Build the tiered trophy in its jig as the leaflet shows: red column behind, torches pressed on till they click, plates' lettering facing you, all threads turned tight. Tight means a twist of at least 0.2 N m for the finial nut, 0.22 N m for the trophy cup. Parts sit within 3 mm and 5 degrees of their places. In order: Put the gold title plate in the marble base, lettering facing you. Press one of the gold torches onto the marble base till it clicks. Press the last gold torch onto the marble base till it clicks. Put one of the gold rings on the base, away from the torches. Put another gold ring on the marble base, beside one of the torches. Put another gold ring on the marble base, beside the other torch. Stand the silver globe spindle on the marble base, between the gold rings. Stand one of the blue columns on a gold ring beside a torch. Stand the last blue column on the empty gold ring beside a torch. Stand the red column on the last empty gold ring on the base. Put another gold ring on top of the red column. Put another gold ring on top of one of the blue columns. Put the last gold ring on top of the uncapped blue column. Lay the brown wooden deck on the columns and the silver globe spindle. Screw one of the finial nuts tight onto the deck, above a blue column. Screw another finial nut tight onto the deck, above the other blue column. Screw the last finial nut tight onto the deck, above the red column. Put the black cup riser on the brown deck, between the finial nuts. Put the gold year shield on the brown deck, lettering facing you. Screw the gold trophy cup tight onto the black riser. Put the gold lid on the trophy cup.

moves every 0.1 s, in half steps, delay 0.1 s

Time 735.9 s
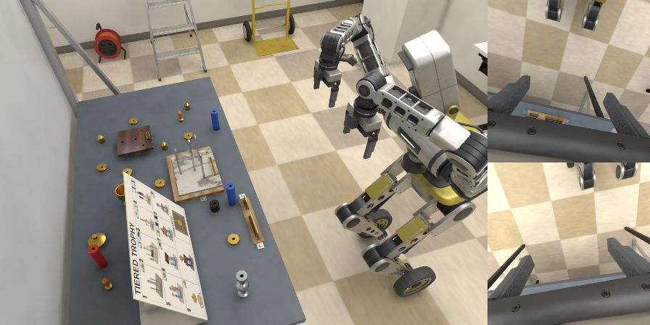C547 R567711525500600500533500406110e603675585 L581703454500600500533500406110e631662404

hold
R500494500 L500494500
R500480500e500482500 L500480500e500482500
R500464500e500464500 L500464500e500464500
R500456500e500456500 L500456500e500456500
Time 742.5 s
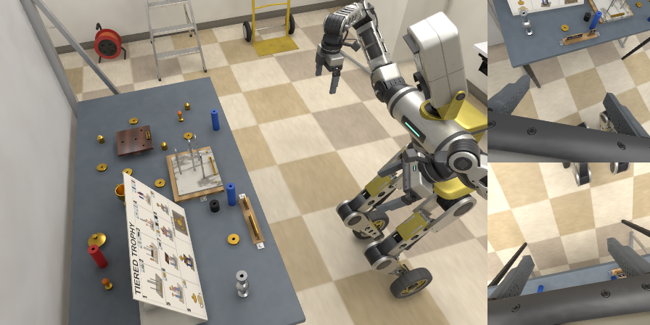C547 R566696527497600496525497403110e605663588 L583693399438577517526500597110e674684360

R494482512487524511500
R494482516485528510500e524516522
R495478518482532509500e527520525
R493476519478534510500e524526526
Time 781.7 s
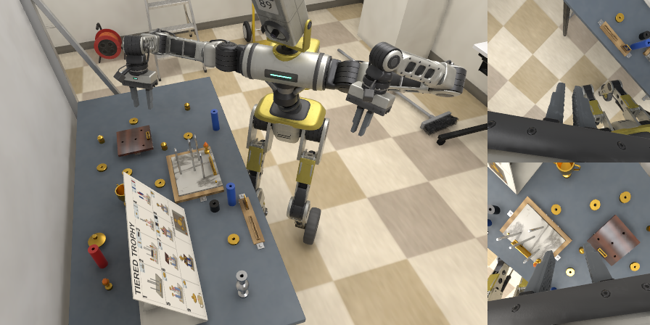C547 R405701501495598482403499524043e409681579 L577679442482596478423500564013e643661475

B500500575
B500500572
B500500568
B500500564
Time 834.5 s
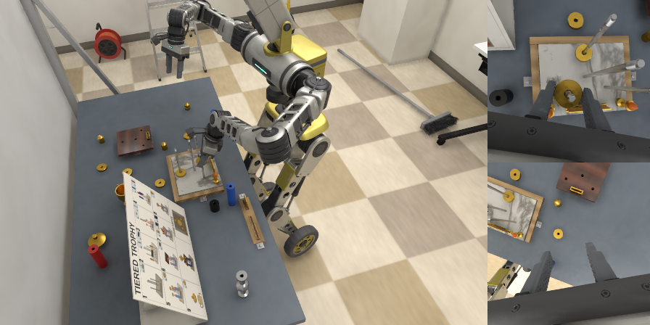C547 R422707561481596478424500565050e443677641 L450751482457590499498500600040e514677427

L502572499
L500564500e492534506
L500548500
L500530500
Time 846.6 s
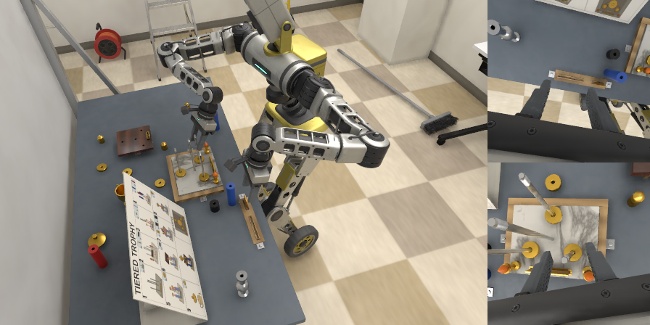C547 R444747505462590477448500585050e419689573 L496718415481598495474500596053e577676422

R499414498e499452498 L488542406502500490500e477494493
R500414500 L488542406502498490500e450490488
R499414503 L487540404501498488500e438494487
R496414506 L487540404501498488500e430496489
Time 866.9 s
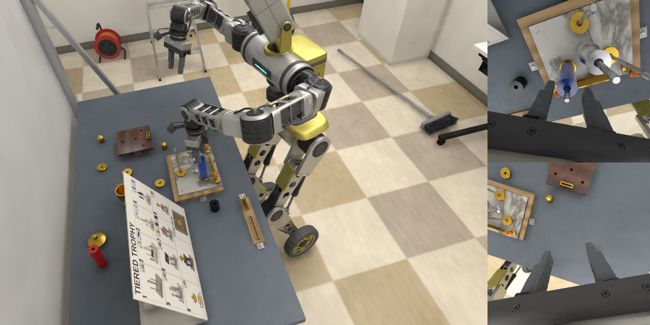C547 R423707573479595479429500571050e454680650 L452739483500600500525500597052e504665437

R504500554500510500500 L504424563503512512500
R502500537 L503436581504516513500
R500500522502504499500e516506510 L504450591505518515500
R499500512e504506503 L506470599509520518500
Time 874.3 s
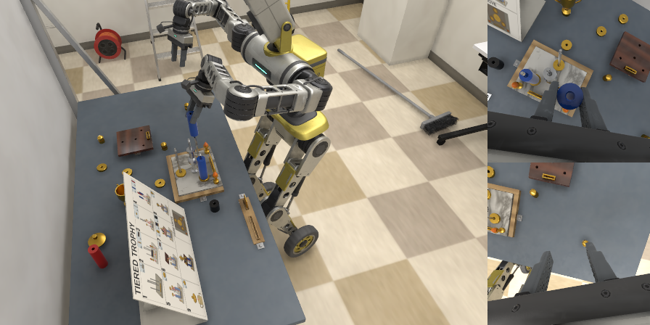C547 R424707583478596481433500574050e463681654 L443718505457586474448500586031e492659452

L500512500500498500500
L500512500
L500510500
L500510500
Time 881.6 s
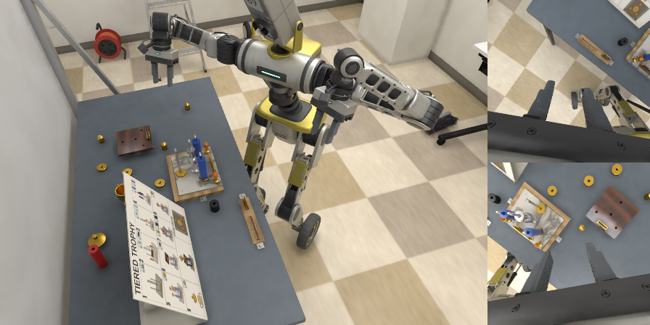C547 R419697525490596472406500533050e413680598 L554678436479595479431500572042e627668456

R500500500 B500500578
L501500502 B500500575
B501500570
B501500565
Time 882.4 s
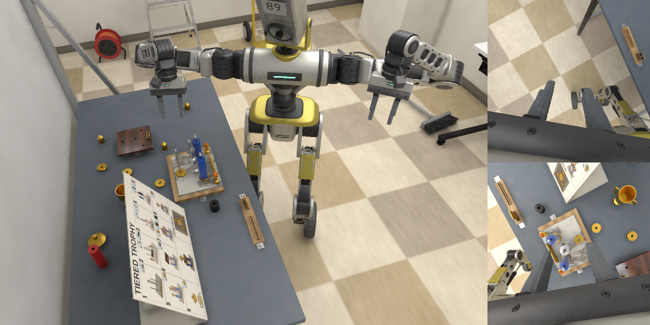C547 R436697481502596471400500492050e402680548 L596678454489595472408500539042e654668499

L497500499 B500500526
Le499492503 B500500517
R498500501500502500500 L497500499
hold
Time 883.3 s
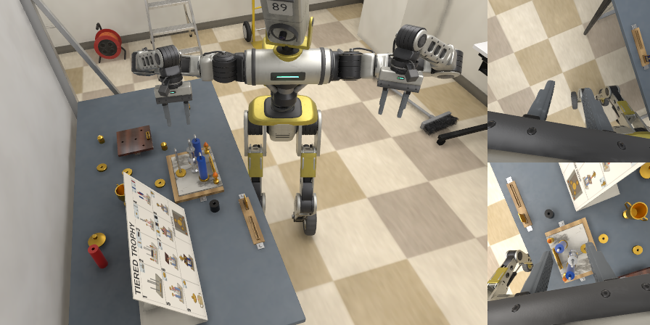C547 R440697475504596471401500486050e402680542 L601678458491595472405500532042e656667506

R500528500e500528500 L500528500e500528500
R500540500e501540502 L500542500e500540500
R500550500e501542506 L500550500e502546504
R500552500e501544506 L500552500e502546504
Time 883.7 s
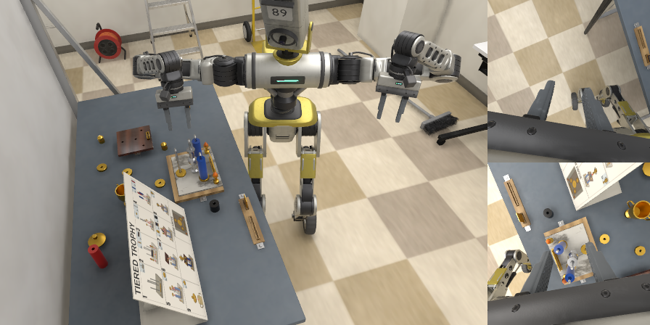C547 R440704475504596471401500486050e402688542 L601686458491595472405500532042e657675507

R500546500e501542502 L500544500e501544502
R500542500e500542500 L500542500e500542500
R500540500e499542498 L500540500e499540498
R500536500e499540498 L500536500e499538498
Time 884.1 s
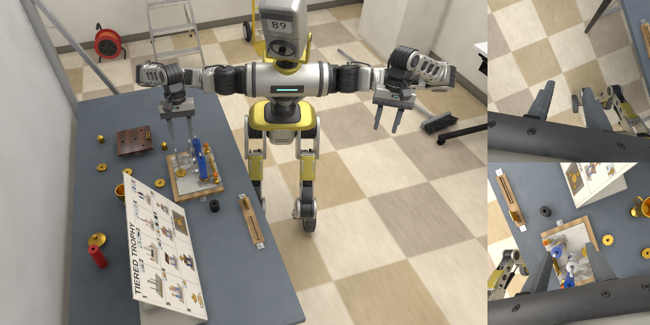C547 R441713475504596471401500486050e402695543 L601695458491595472405500532042e657682507

R500538500e499538498 L500538500e500538500
R500538500e500538500 L500538500e500538500
R500536500e499538498 L500536500e499538498
R500528500e498538492 L500526500e498534496
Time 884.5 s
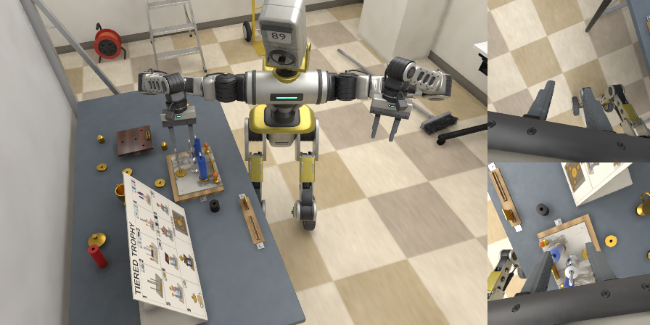C547 R441722475504596471401500486050e402704543 L601703458491595472405500532042e657691507

Re498524492 L500512500e498520496
hold
R500500500
hold
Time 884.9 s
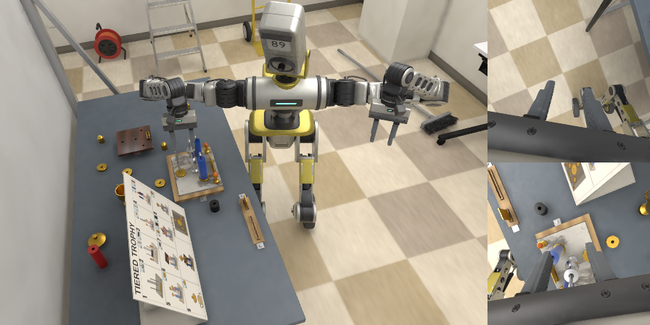C547 R440725475504596471401500486050e402709541 L601706458491595472405500532042e656695506

hold
R489488486496500500503 L500502500
R474474468493502499500
R461458450488502499500
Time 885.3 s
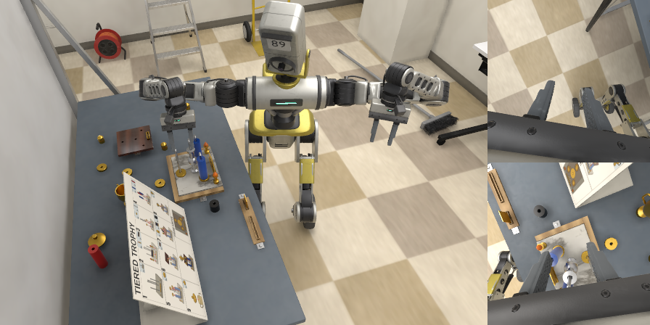C547 R438722471504595468401500486053e402708540 L601707458491595472405500532042e656695506

R450450438484502499500
R443446432481502498500
R437446433481504498500
R429450436481504498500
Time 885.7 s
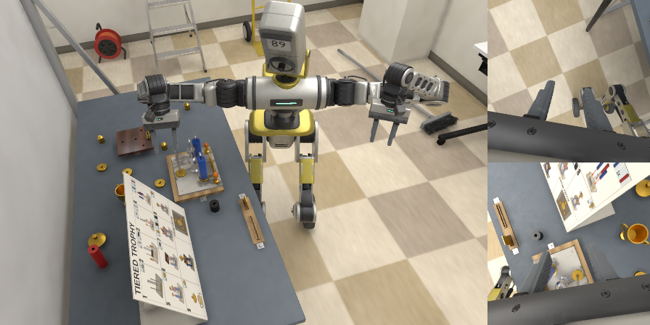C547 R425711457505590457401500488053e402707533 L601707458491595472405500532042e656695506

R423456442479502499500
R414468450479504499500
R409478457481504498500
R410488452479504499500
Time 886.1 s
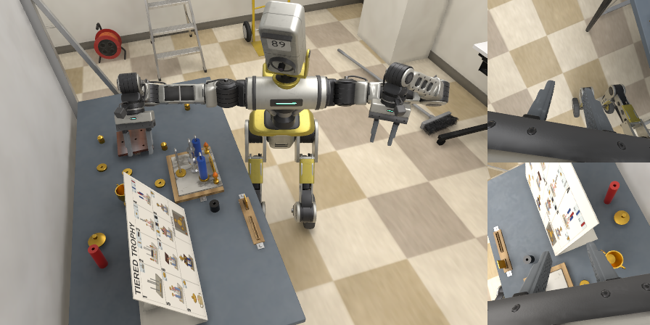C547 R410704447506584446400500490053e402706530 L601707458491595472405500532042e656695506

R418496440479504499500
R441498419480504501500
R465500404480504501500
R480514399480504501500
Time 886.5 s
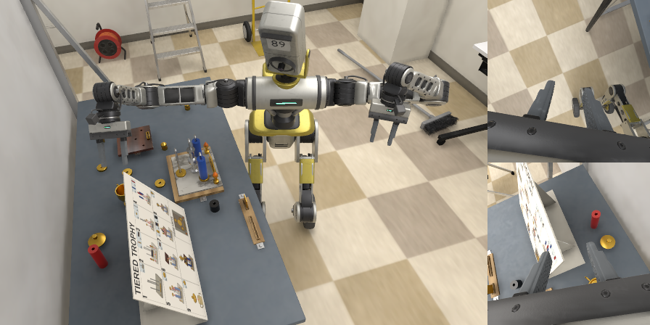C547 R395702432505575435400500492053e402706525 L601707458491595472405500532042e656695506

R482530402480504501500
R475548412482502500500
R470562423484502499500
R466572434484504499500
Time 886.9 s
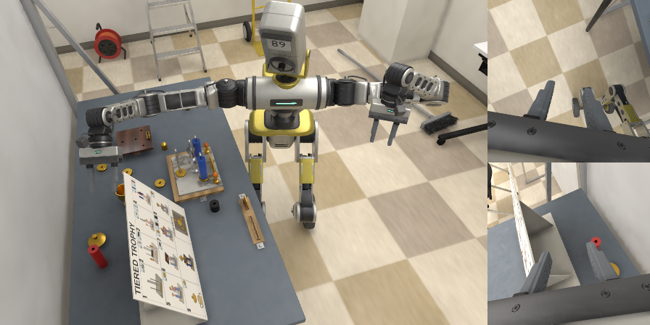C547 R389710412504566425400500494053e404707515 L601707458491595472405500532042e656695506

R463578442485504501500
R461580446485502501500e506518480
R460582448485502501500
R461580450487502500500
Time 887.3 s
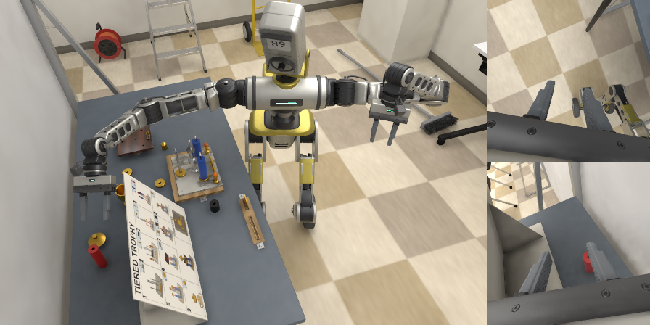C547 R380729398503557418400500496053e406713509 L601707458491595472405500532042e656695506

R462580454487502500500
R472570465488502499500
R481558478494502501500
R490540489
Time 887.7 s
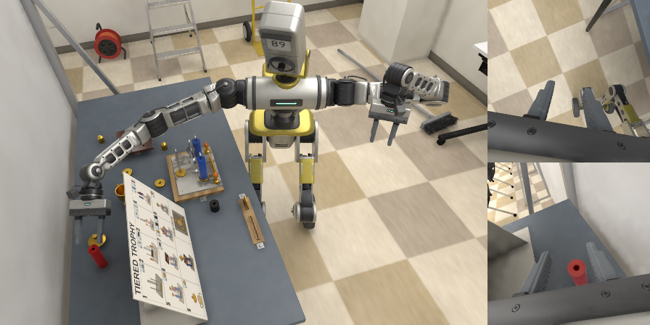C547 R374743391503551414400500497053e410718501 L601707458491595472405500532042e656695506

R497524495
R499510498
hold
hold
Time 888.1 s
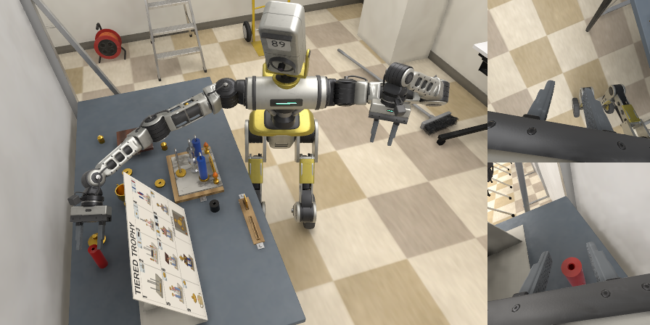C547 R373748390502550414400500497053e412720498 L601707458491595472405500532042e656695506

R501516502499500498500
R502534504
R504542503499502498500
R503538501
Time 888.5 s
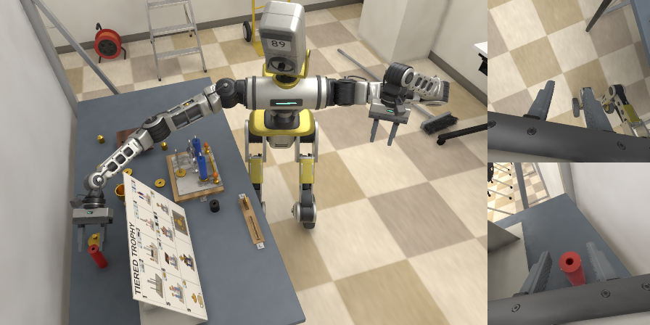C547 R374753390502550413400500498053e412723499 L601707458491595472405500532042e656695506

R500528500
R499520498
hold
R500502500
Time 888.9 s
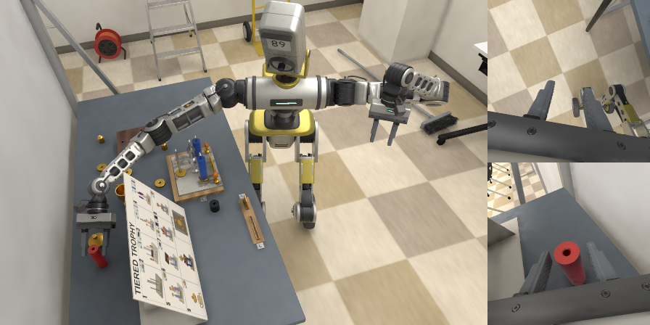C547 R374758390502550413400501498053e413725498 L601707458491595472405500532042e656695506

hold
R498500501500500500460
R500500500500500500460
R500500500500500500460
R500500500500500500469
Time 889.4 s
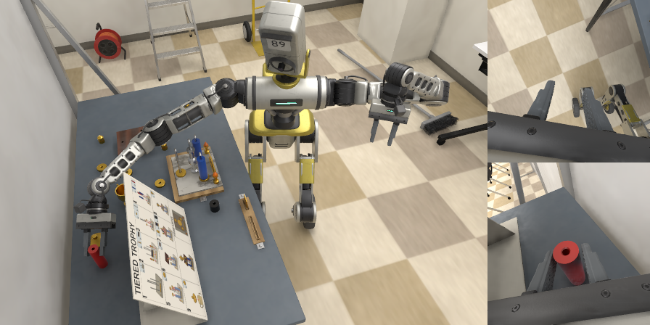C547 R374758390502550413400501498031e413725498 L601707458491595472405500532042e656695506

hold
hold
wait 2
R500474500
R502448504500498500500
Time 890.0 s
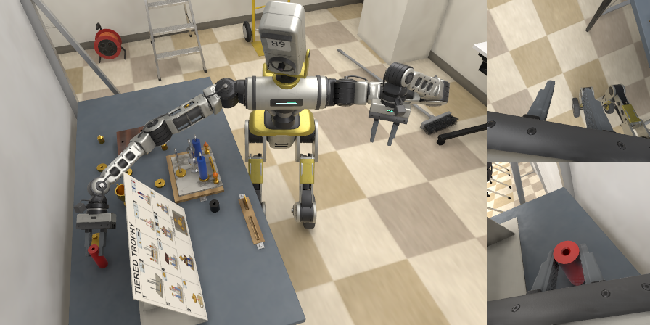C547 R374758390502550413400501498031e412724498 L601707458491595472405500532042e656695506

R512426521500492500500
R524418537500484500500
R532416553500478500500
R539418563500474500500
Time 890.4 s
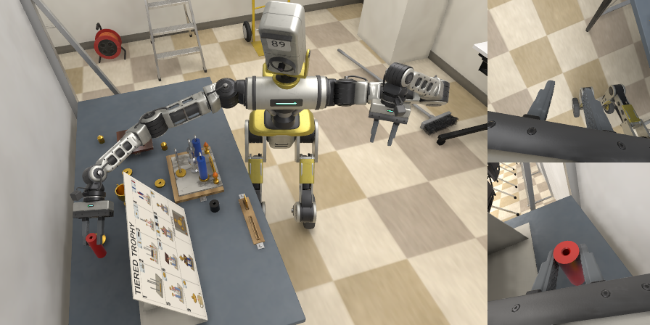C547 R377741396509550414400500490031e407718508 L601707458491595472405500532042e656695506

R542420569500472500500
R540420569499472498500
R536426576499470498500
R532432585500468500500
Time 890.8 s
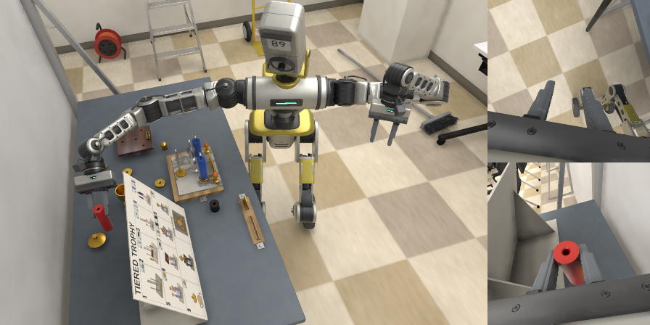C547 R385726409523550416404500474031e403713518 L601707458491595472405500532042e656695506

R523446593500466500500
R514462602499466498500
R512480608499466498500
R518492611500464500500
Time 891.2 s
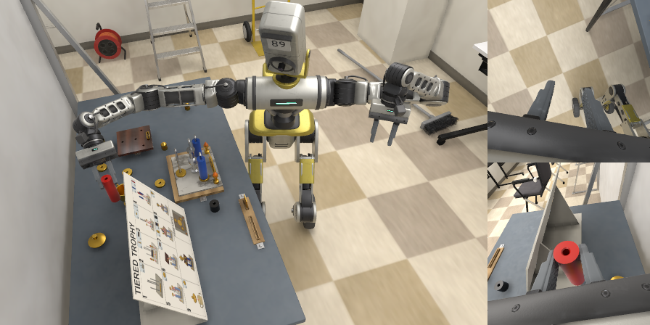C547 R390714429542550424412500452031e402709530 L601707458491595472405500532042e656695506

R534498608500462500500e502484559
R552500599500460500500e505492556
R567500594500460500500e507492556
R576500590499460498500e512484557
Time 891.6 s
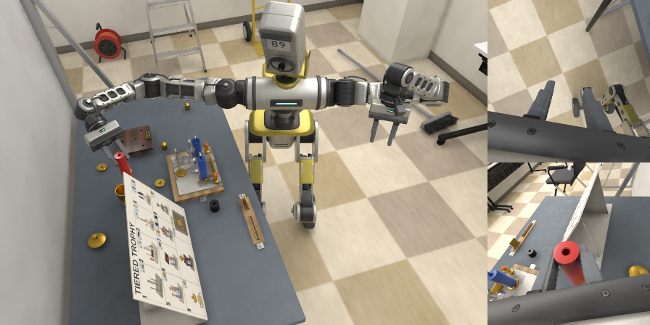C547 R397713452561550438428500430031e403705544 L601707458491595472405500532042e656695506

R582500587501460497500e514484553
R585500584502460499500e514492547
R584498582500460500500
R582498578499462498500
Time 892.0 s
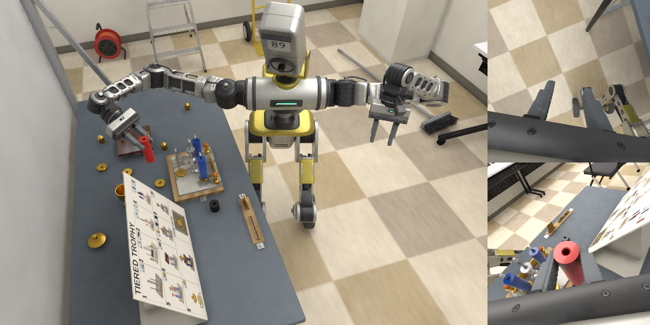C547 R414714471576550458451501413031e406702556 L601707458491595472405500532042e656695506

R571502568499466498500
R555506554500474500500
R531512532500484500500
R513516514
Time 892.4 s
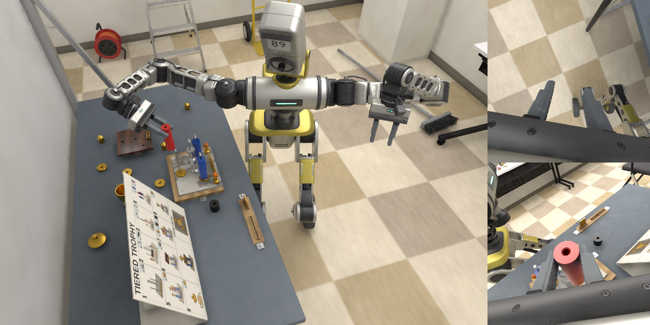C547 R429714485584550477473500404031e409702564 L601707458491595472405500532042e656695506

hold
hold
R500500500
hold
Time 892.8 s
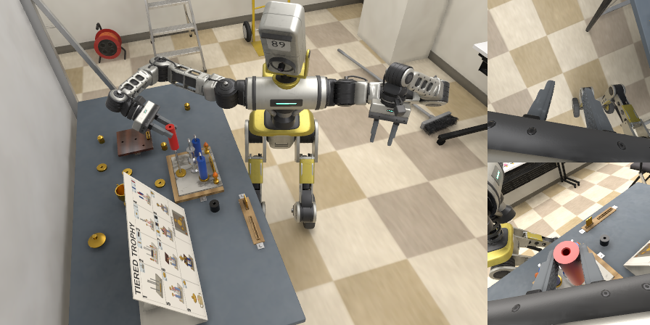C547 R431716487584549479476500403031e409702565 L601707458491595472405500532042e656695506

hold
R499504498500498500500
R499508498
R499512498
R499512498502500499500
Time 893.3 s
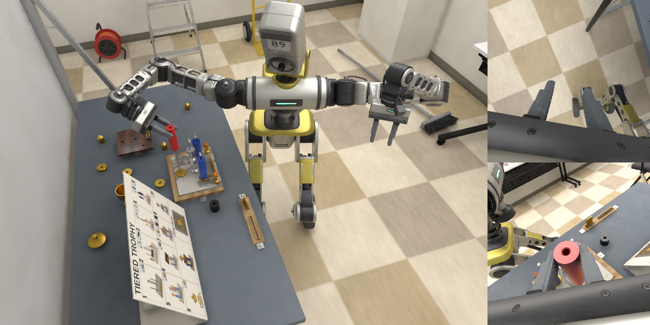C547 R431718487585549480477500403031e409702565 L601707458491595472405500532042e656695506

R500512500
R500510500
R500510500
R500512500
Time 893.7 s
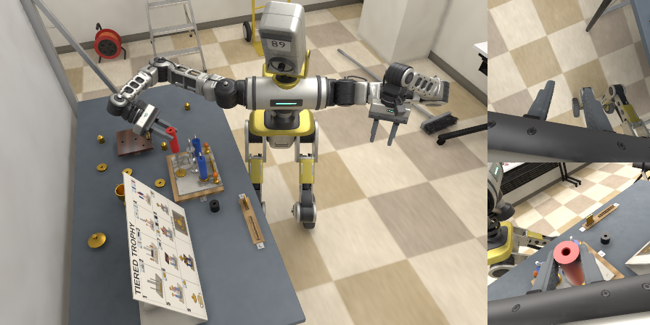C547 R431720487585549480477501403031e409702565 L601707458491595472405500532042e656695506

R500510500
R500500500
hold
hold
hold
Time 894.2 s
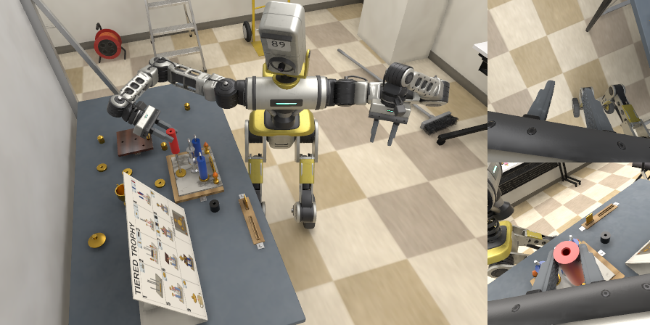C547 R431721487585549480477501403031e409702565 L601707458491595472405500532042e656695506

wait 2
R498500501
R496502500498502501500
R497502499
R502500499
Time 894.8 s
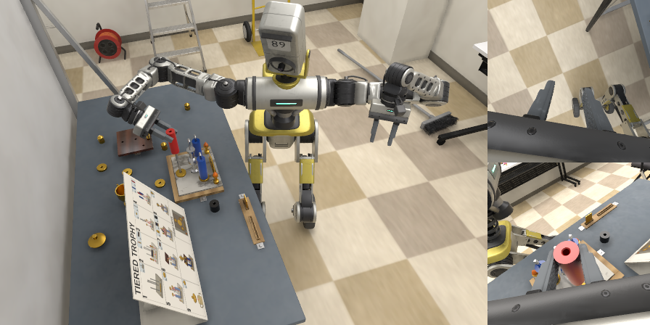C547 R431721487585549479476500403031e409702565 L601707458491595472405500532042e656695506

hold
R503500501
hold
R501500502
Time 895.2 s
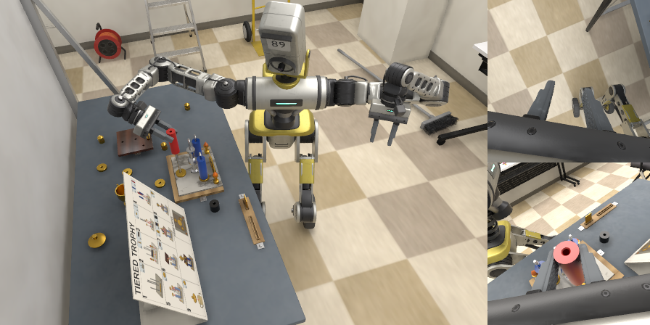C547 R431721487584550479476500403031e409702566 L601707458491595472405500532042e656695506

R499500503
R496500502
hold
R499500498
